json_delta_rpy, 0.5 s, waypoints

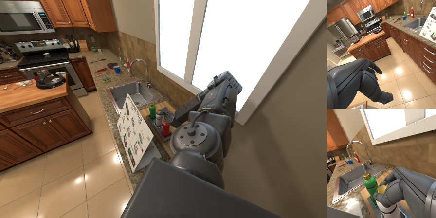R 361 -570 1086, 85 0 -53, 0 -100 1, 1, tips 15 26 103, 15 38 101, 5 41 53, -8 36 47, -18 35 43. L 426 346 1253, -9 -24 -97, -94 34 0, 37, tips 12 -5 104, 13 -73 106, 5 -37 62, -9 -34 55, -18 -33 50. Base. Head -65 42. Camera 87 -76 1619, 32 -68 -67, -91 -42 0

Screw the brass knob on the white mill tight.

{"right": {"position": {"x": -4.2, "y": -0.3, "z": 1.1}, "rotation": {"roll": 0.5, "pitch": 0.2, "yaw": -0.1}, "grip": 0.07, "thumb": {"thumb_x": -0.1, "thumb_y": -3.8, "thumb_z": 0.0}, "index": {"index_x": -0.7, "index_y": 4.1, "index_z": 0.9}, "middle": {"middle_x": 0.0, "middle_y": -0.5, "middle_z": 0.5}, "ring": {"ring_x": -0.1, "ring_y": -0.7, "ring_z": 0.4}, "little": {"little_x": 0.4, "little_y": -0.4, "little_z": 0.0}}, "left": {"position": {"x": 0.2, "y": -0.1, "z": 0.1}, "thumb": {"thumb_x": 0.0, "thumb_y": 0.7, "thumb_z": 0.0}, "index": {"index_x": 0.0, "index_y": -0.7, "index_z": 0.0}, "middle": {"middle_x": -0.8, "middle_y": 0.5, "middle_z": -0.2}, "ring": {"ring_x": 0.0, "ring_y": 0.0, "ring_z": 0.1}, "little": {"little_x": 0.2, "little_y": 0.0, "little_z": 0.0}}, "base": {"forward": 0.1, "left": -0.1, "turn_left": 0.0}}
